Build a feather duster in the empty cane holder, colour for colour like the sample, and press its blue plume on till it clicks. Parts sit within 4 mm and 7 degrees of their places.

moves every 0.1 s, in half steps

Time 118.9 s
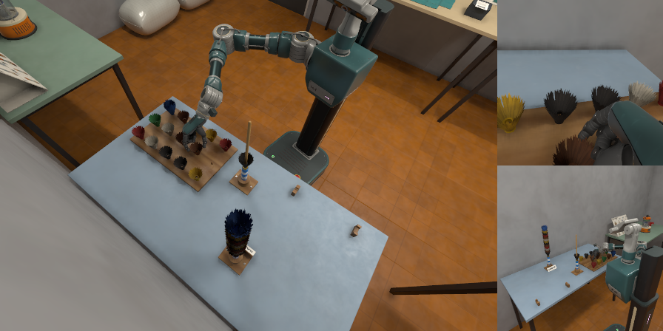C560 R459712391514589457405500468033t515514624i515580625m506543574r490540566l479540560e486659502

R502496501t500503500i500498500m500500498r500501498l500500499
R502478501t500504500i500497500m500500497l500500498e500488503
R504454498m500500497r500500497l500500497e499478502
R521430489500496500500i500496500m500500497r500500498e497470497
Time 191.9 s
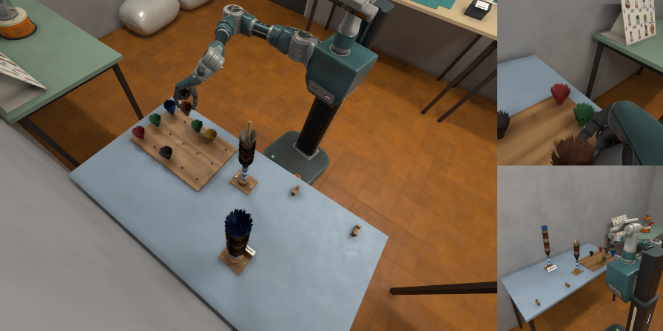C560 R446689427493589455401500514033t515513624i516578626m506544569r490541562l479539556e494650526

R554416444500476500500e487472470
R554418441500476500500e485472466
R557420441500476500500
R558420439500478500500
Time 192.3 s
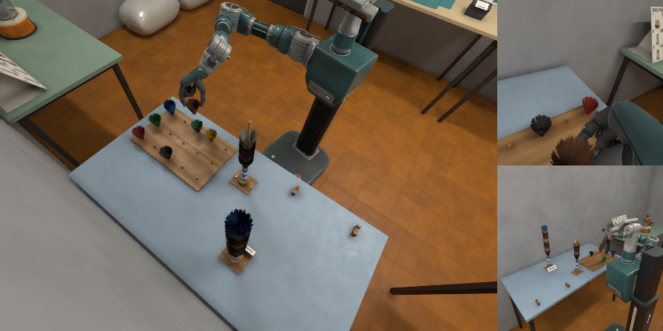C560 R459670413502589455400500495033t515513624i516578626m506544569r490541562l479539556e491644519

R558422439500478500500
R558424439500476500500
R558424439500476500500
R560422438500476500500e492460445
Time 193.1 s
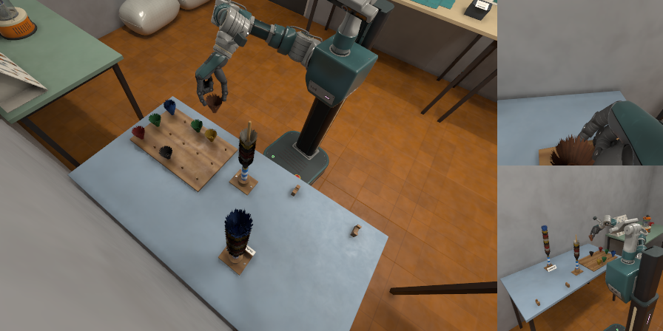C560 R483638387517589458407500462033t515513624i516578626m506544569r490541562l479539556e487628495

R561424436500476500500
R563426438500476500500
R561426439499478502500
R558428439499478502500
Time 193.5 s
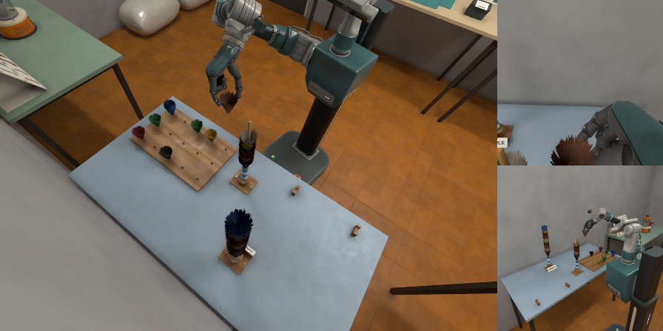C560 R494624376523589461414500449033t515513624i516578626m506544569r490541562l479539556e490620480

R557432444500478500500e526458437
R547446456500484500500
R532462470497490500500
R516480485497494500500
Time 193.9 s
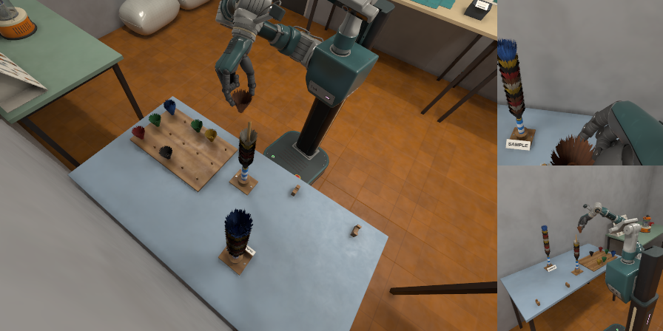C560 R504613366528589465421500439033t515513624i516578626m506544569r490541562l479539556e494612469

R507492495
hold
hold
R519504482501500498500
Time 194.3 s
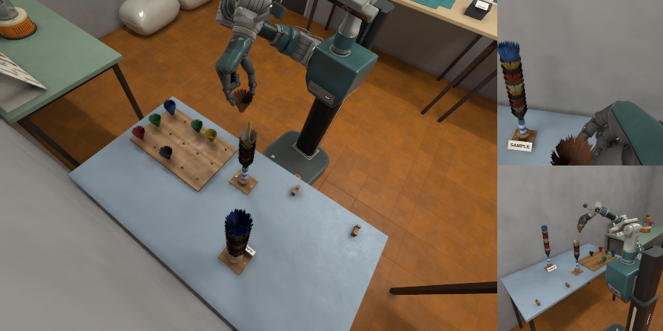C560 R504612365528589464422500438033t515513624i516578626m506544569r490541562l479539556e495612468

R533508465503500497500
R537508461504500498500
R528506471503500497500
R515506486
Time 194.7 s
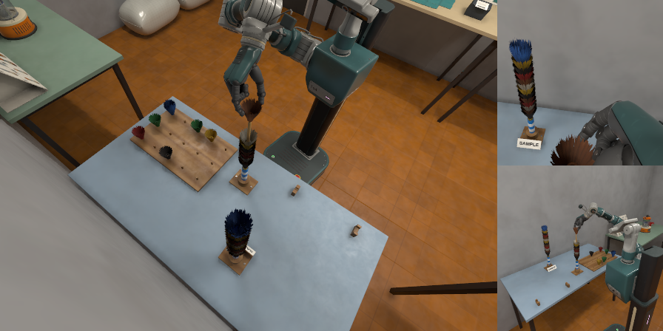C560 R510613359530589466422503438033t515513624i516578626m506544569r490541562l479539556e497611461

R504508495
R501508498
R501508498
R504508498
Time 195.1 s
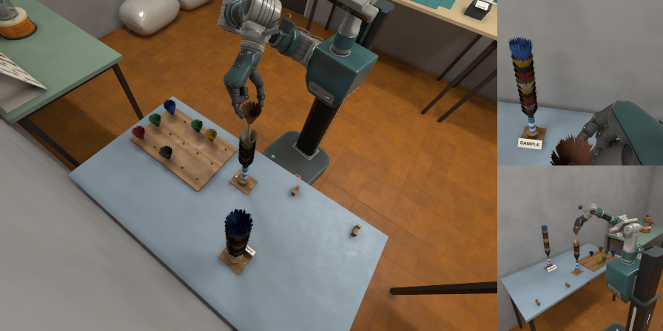C560 R510615358531589466422503438033t515513624i516578626m506544569r490541562l479539556e497612461

R503514500
R503532500
R502554501
R504576501
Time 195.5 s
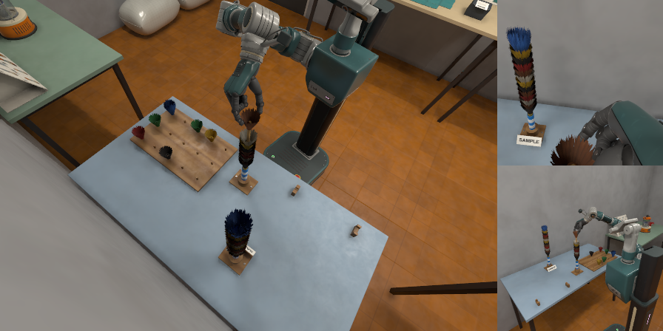C560 R510624358530589466422503438033t515513624i516578626m506544569r490541562l479539556e495615462

R504586501
R503574500
R503552500t501503500i500498500
R504526501t500501500i500499500
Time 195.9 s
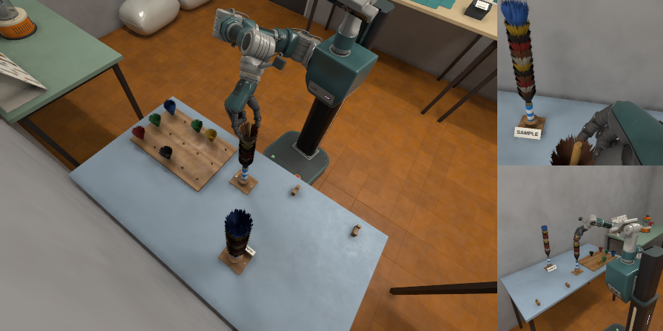C560 R510638358530589466422503438033t515513624i515578626m506544569r490541562l479539556e491622465

Rt500499500i500501500
R503500500t500498500i500501500
Rt500498500i500502500
Rt500497500i500503500
Rt500495500i500507500m500500501r500500501
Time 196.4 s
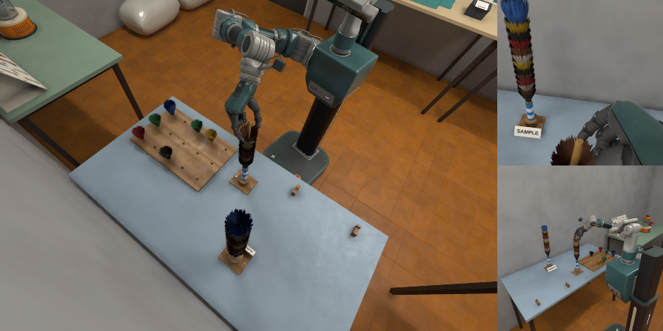C560 R510638358531589466422503438037t515511624i515581626m506544569r490541562l479539556e491623465

Rt500496500m500500503r500500502l500500502
Rt500498500m500500504
Rr500500502
Rm500500502r500500502l500500502
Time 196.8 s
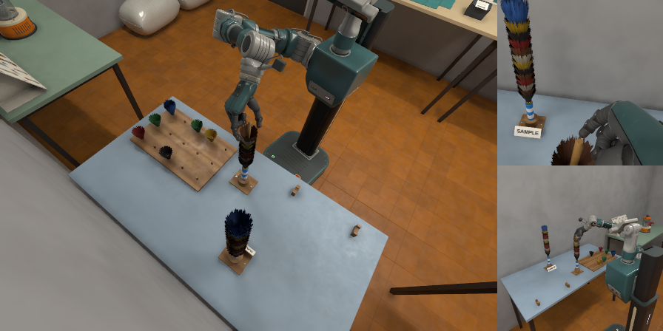C560 R510638358531589466422503438043t515507624i515586626m506543573r490541564l478539558e491623465

hold
hold
R488492516502502501500t500499500
R470488535502504501500
R444500549500510500500
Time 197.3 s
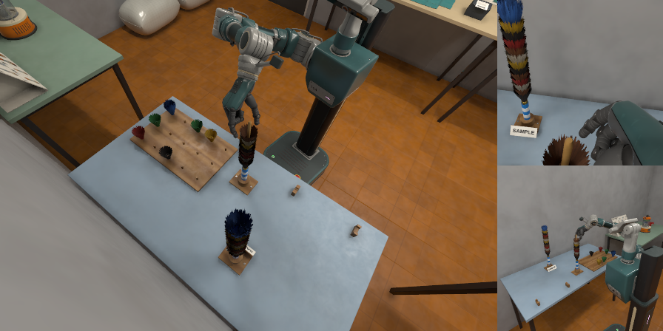C560 R507637361530589466421503439044t515507624i515587626m506543574r490541565l478539560e490623468

R424522553500516500500e483520562
R411538553499522502500e484524563
R410542548499522502500
R409546546502522501500
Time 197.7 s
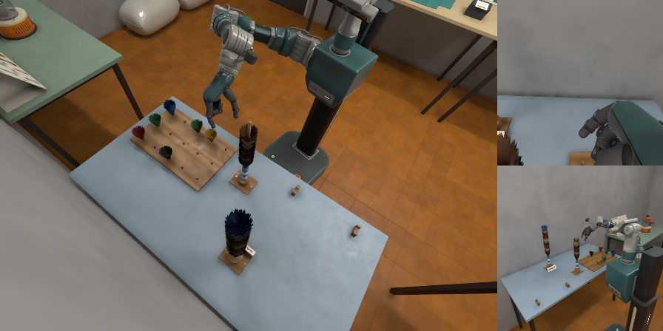C560 R489644372524589462413502450044t515506624i515587626m506543574r490541565l478539560e487628481

R408550544502522501500
R408552541499524502500
R408554541499524502500
R409554540502524501500
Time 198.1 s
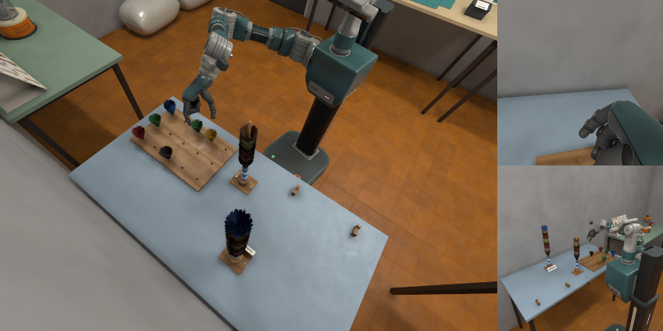C560 R471653380518589459407502463044t515506624i515587626m506543574r490541565l478539560e485635490

R410554538502522501500
R410556536499522502500
R410558536499524502500e500520524
R412560537500524503500
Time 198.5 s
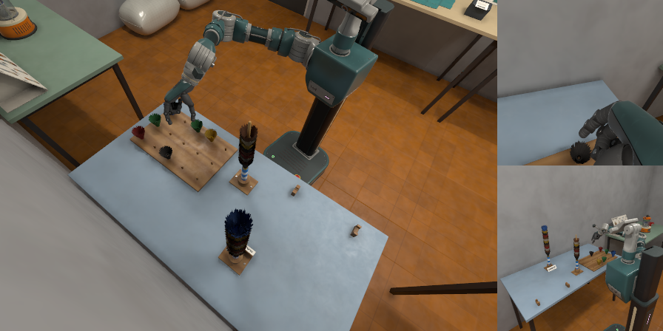C560 R449667389510589456402502481044t515506624i515587626m506543574r490541565l478539560e485640496

R412558537500524503500
R410560536499524502500
R410558533499522502500
R411560531500522503500
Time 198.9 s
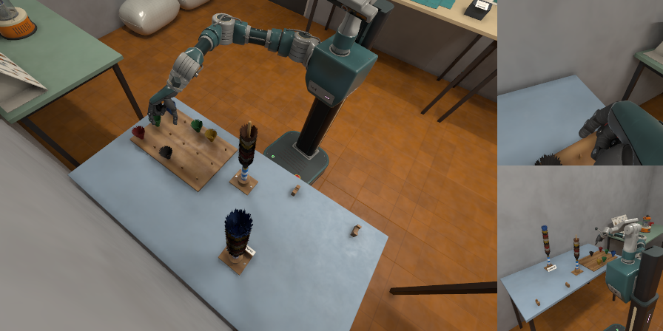C560 R429680397502589455400501498044t515506624i515587626m506543574r490541565l478539560e485645497

R413562533502524501500
R413562533500524500500
R411562531499524502500
R413562530500522503500
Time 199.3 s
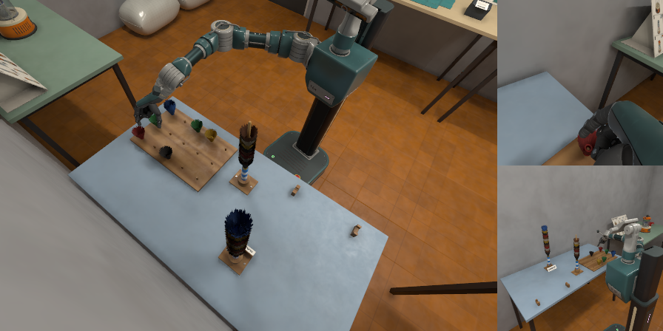C560 R410693404495589455401501514044t515506624i515587626m506543574r490541565l478539560e484650492

R420560528500522503500
R433548521500518503500
R451536516499514502500
R475518507499508502500
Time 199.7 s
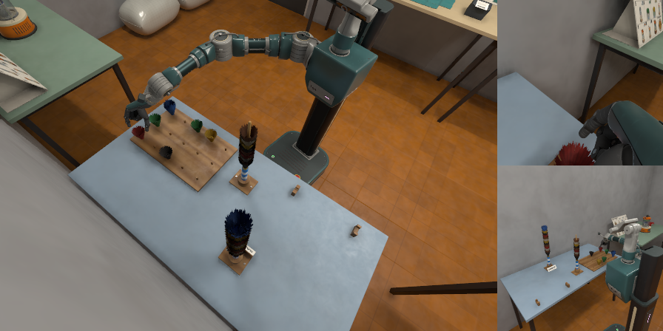C560 R394704409488589457404500527044t515506624i515587626m506543574r490541565l478539560e484655483

R495504503
hold
hold
hold
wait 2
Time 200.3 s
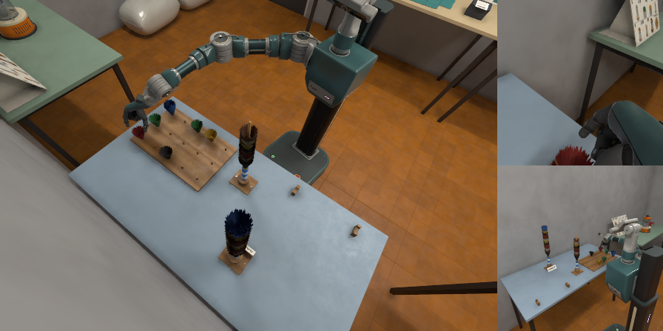C560 R393705410487589457404500528044t515506624i515587626m506543574r490541565l478539560e484655482

R503496500
hold
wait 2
R504512498
R506524500
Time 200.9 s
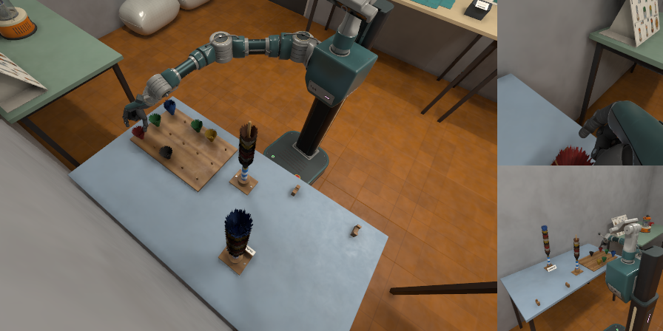C560 R393706410487589456404500528044t515506624i515587626m506543574r490541565l478539560e484656482

R504532501
R504526501
R504518501
hold
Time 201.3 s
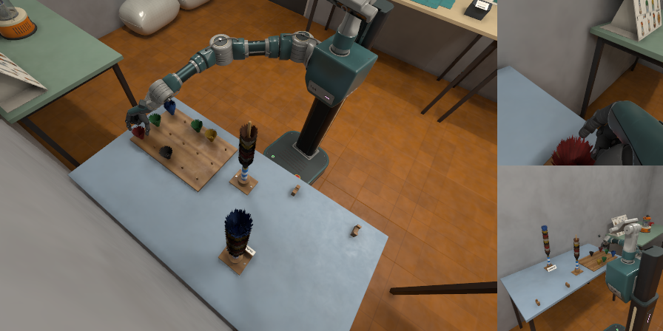C560 R393711410487589457404500528044t515506624i515587626m506543574r490541565l478539560e484658482

hold
Rt500502500i499499500
Rt500508500i499493500
Rt500501500i500499500
Rt500503500i500498500m500500498r500500499l501500498
Rt500503500i500498500m500500501r500499501l501500500
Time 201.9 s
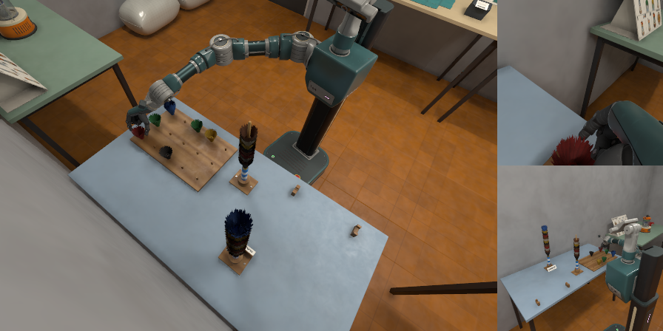C560 R393712410487589457404500528038t515510624i515583626m506543574r490541565l478539560e484658482

Rm500500501
Rt500504500i500496500r500500501l500500501
Rt500504500i500496500
Rt501503500m500500499r500500499l500500499
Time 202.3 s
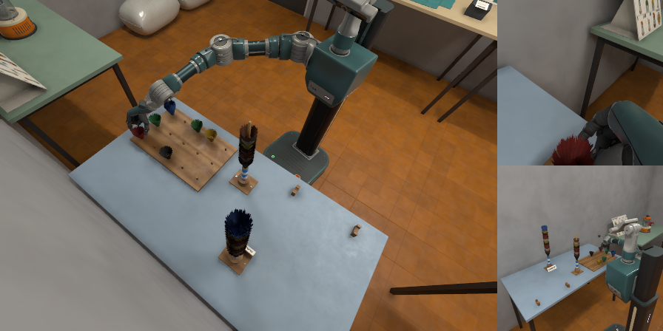C560 R393712410487589457404500528033t515514624i515580626m506543574r490540566l479539560e484658482

Rm500500497r500500497l500500498
R503494500t501504499i501496499l500500497
R506474500t500504499m500500497r500500497
R511452496t499504500r500501498
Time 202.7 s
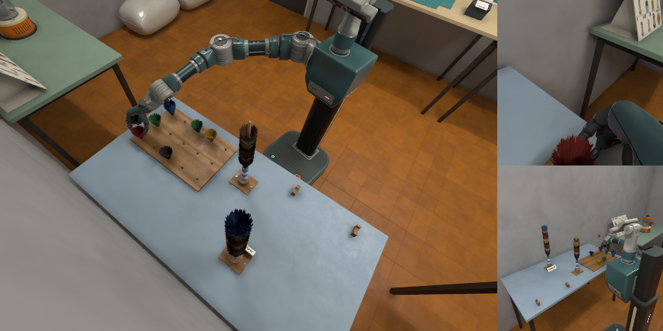C560 R394710410487589457404500528032t515515624i515579625m506543571r490540563l479539557e484657482

R537436488500492500500
R565430477500484500500
R582426471500480500500
R586424469500478500500
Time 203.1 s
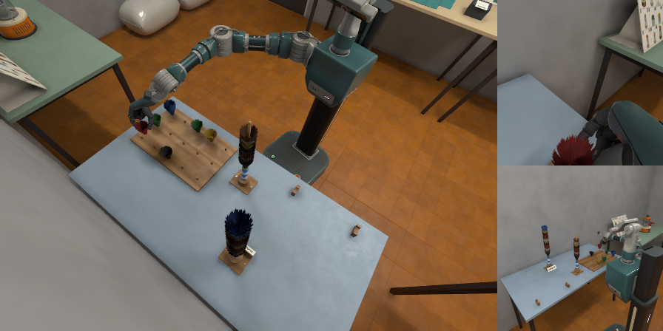C560 R405696405491589455402500520032t514515624i515579625m506543570r490541562l479539557e484652489

R587424467500478500500e503466530
R587424467500478500500
R587424467501478498500
R587426467501478498500
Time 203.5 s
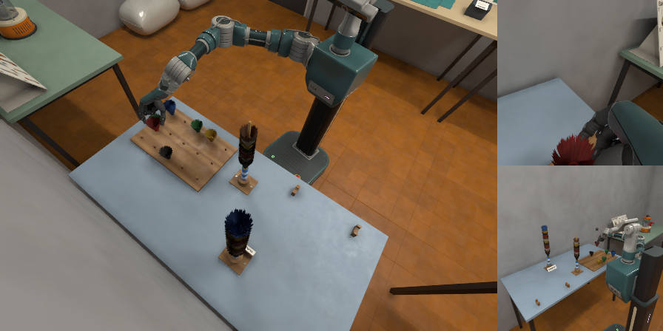C560 R422681398498589455400499504032t514515624i515579625m506543570r490541562l479539557e484645495

R587426467500478500500t501503500i500496500m500500499l500501499
R587426467500478500500
R587426467501478498500
R588426466501478498500
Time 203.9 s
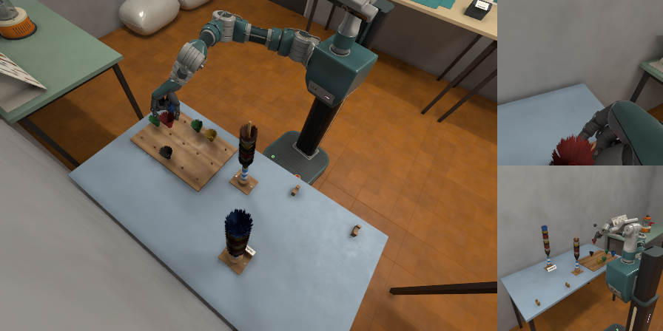C560 R440665391505589455401500489032t515514625i515579625m506543569r490541562l478540556e485640495

R587426465500478500500
R586426466500478500500
R587426467500478500500
R587426467500478500500
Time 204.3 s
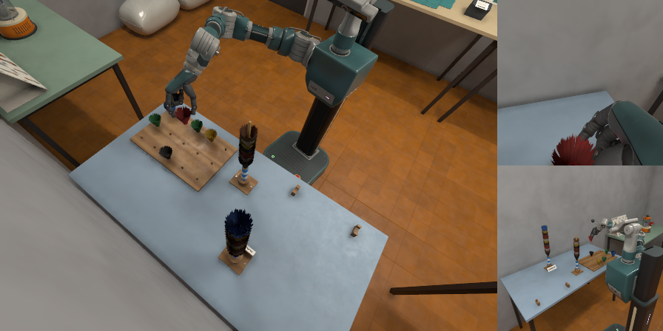C560 R458650384512589456404500473032t515514625i515579625m506543569r490541562l478540556e486634491

R588426466500478500500e508462470
R588428466500478500500e509462465
R587428467500478500500e512460462
R586428466501478498500
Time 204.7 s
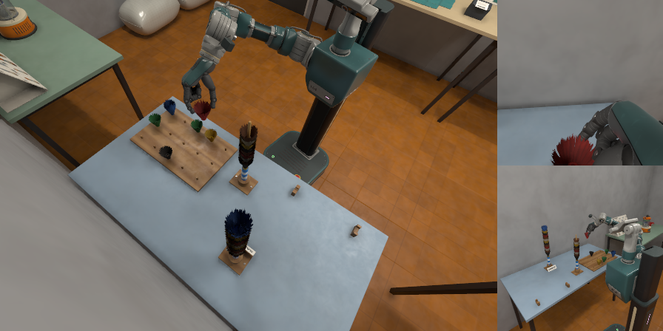C560 R476635377518589459409499459032t515514625i515579625m506543569r490541562l478540556e487625484

R587428465501478498500
R587428465500478500500
R586430466498480499500
R580434469498482499500
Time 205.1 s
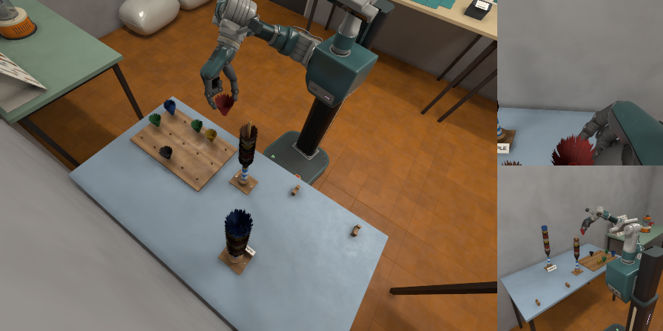C560 R494620369525589462416500445032t515514625i515579625m506543569r490541562l478540556e491617474

R566448476500484500500
R548464481500488500500
R525482490500494500500
hold
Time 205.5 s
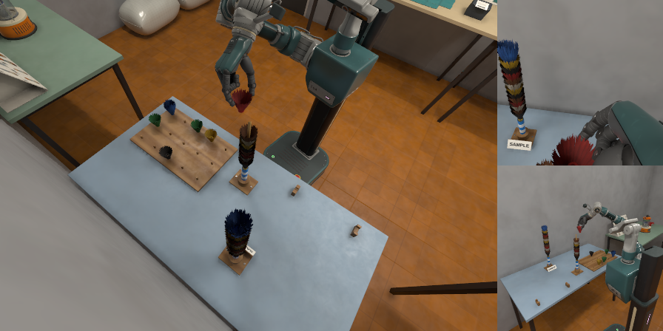C560 R504612365528589465421500438032t515514625i515579625m506543569r490541562l478540556e495612467

R504498501
hold
hold
hold
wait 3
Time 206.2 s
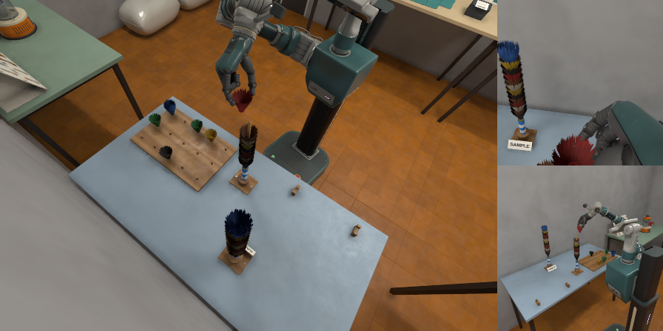C560 R504612365528589465422500438032t515514625i515579625m506543569r490541562l478540556e495612468

R519504482
R533510465501500498500
R537510461
R528506471
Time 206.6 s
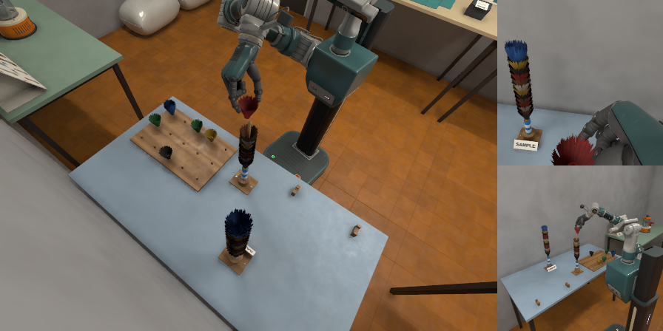C560 R509613360529589465422501438032t515514625i515579625m506543569r490541562l478540556e497611462

R515506486
R507508495
R501508498
R501508498
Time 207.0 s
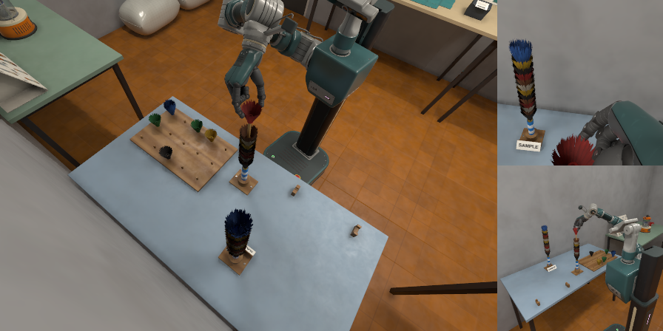C560 R510615358529589465422501438032t515514625i515579625m506543569r490541562l478540556e497612461

R501510498
R503510500
hold
hold
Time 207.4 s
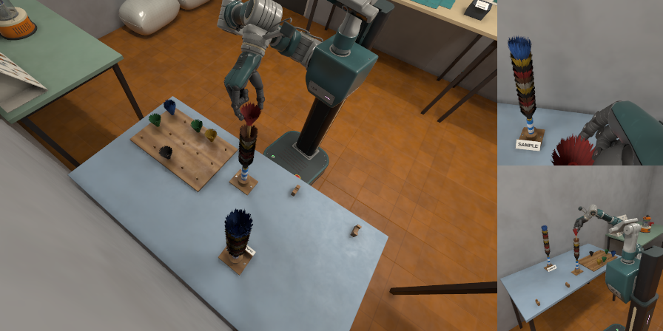C560 R510617358529589465421501438032t515514625i515579625m506543569r490541562l478540556e496613461

hold
R506520500
R504542498
R501560498
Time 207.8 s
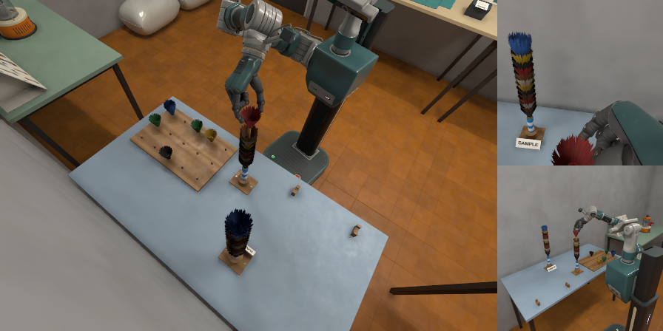C560 R510620358529589465422501438032t515514625i515579625m506543569r490541562l478540556e495615462

R502566501
R503558503e485524514
R504542501i500497500e491514511
R503518500t500501500i500499500
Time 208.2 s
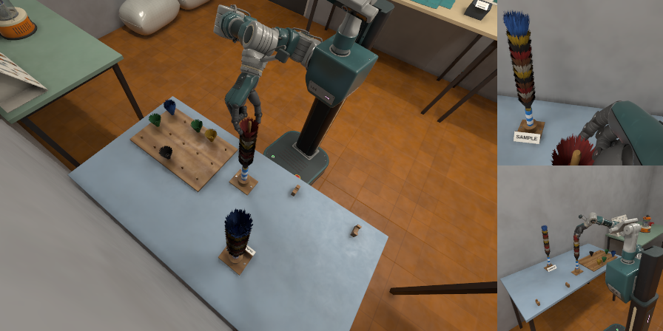C560 R510633358529589465421501438032t515514625i515579625m506543569r490541562l478540556e492619464

R503506500t500499500i500501500
Rt500498500i500501500
Rt500498500i500502500
Rt500497500i500503500
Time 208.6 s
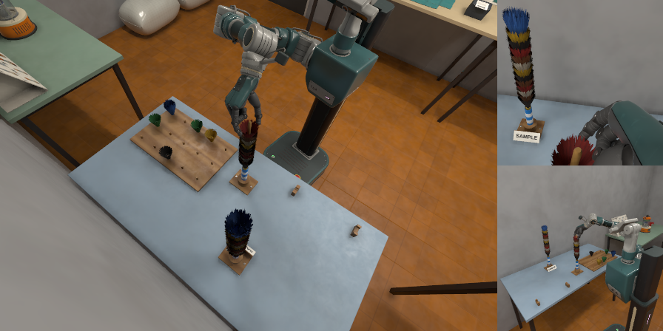C560 R510634358529589465421501438035t515512625i515581625m506543569r490541562l478540556e492620465

Rt500495500i500506500m500500501r500500501l500500501
Rt500495500m500500503r500500502l500500502
Rm500500504l501499503
Rr500500502
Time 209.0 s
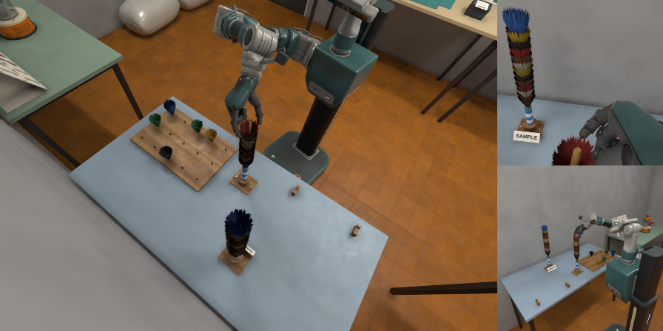C560 R510634358529589465421501438043t515507625i515586625m506543573r490541564l479539559e492620465

hold
Rm500500501r500500502l500500501
Rr500499501
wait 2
R491492516t500499500i500501500
R474490533
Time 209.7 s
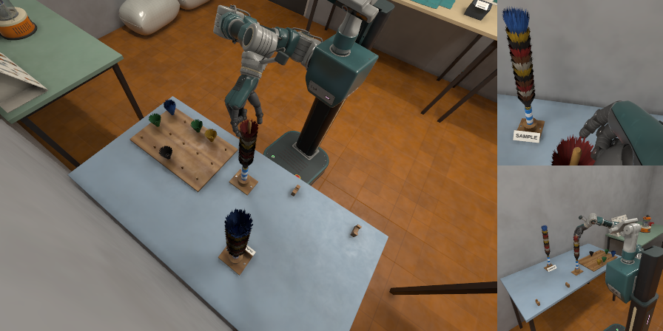C560 R510633359529589465422501438043t515507625i515586625m506543574r490540566l479539559e492620466

R449506546500504500500
R432534550500508500500
R422554546500510500500
R419560541500510500500
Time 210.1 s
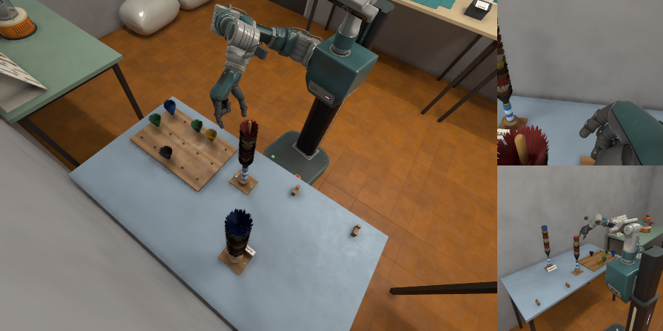C560 R496639369527589463419501442044t515506625i515587625m506543574r490540566l479539559e488626477

R420564536500510500500
R421568532502510501500
R421570529502510501500
R421572526499510502500
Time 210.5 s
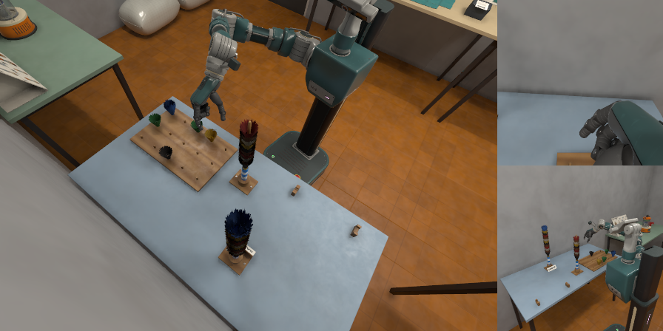C560 R481651375525589462415501447044t515506625i515587625m506543574r490540566l479539559e485635487

R422574525499510502500
R422574522500510500500
R423576518500510500500e498526520
R425578516499512502500e498528511
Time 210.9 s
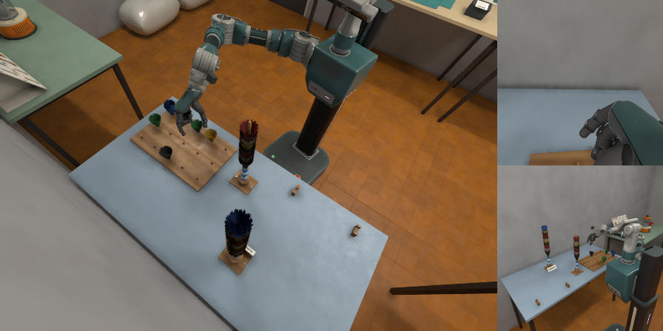C560 R463667380522589460412501453044t515506625i515587625m506543574r490540566l479539559e484642493

R424578513500512503500e497532503
R424578513500510503500e497536497
R424578511499510502500e498532496
R425580509499510502500
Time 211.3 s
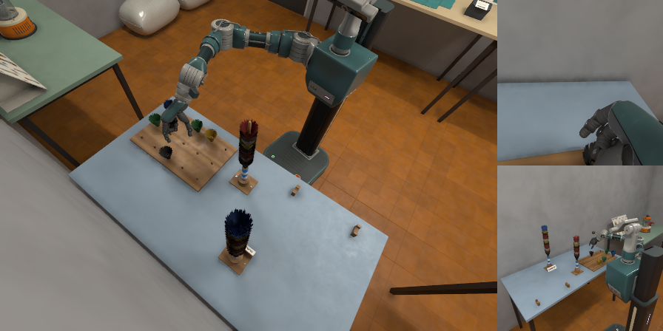C560 R445686383518589459408500461044t515506625i515587625m506543574r490540566l479539559e484649493

R428578506500510500500
R434576503500510500500
R446564501499510502500
R460548500
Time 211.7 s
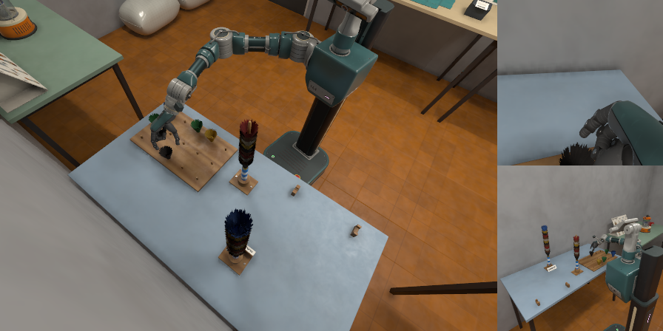C560 R431700384516589458406501466044t515506625i515587625m506543574r490540566l479539559e484655488

R480524501500504503500
R494506500
hold
hold
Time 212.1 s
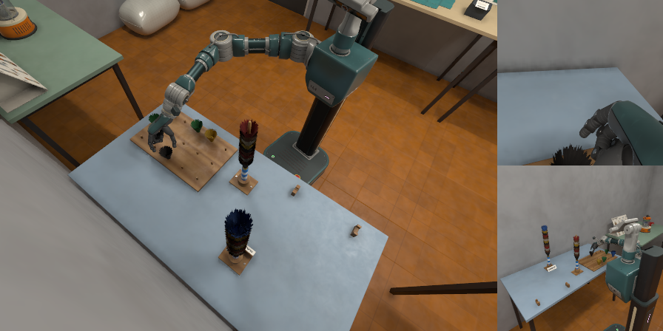C560 R427705385514589457405500468044t515506625i515587625m506543574r490540566l479539559e484657486

hold
hold
R504510498
R505522497498500499500
R504530498
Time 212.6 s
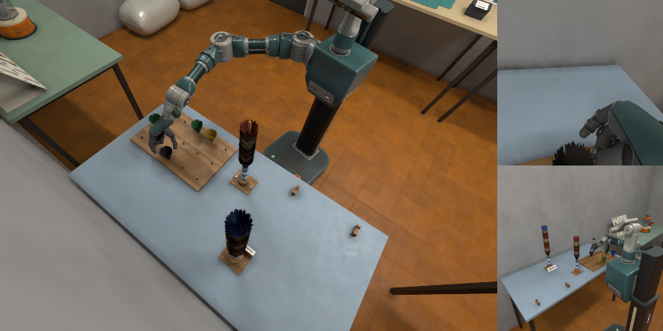C560 R427708384515589457405500469044t515506625i515587625m506543574r490540566l479539559e484658486

R503526500
R504516501
hold
R503498500
Rt500501500i500497500
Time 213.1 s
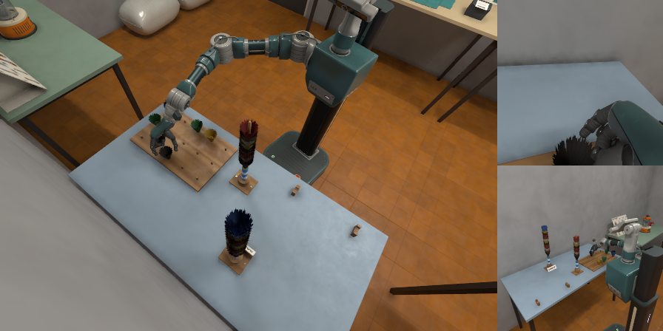C560 R427712384515589457405500469044t515506625i515587625m506543574r490540566l479539559e484659486

Rt500507500i500492500
Rt500502500i500499500
Rt500503500i500497500m500500499r500500499l500500499
Rt500500499i500497500m500500501r500500501l500499500
Rt500503500i500495500l500500501
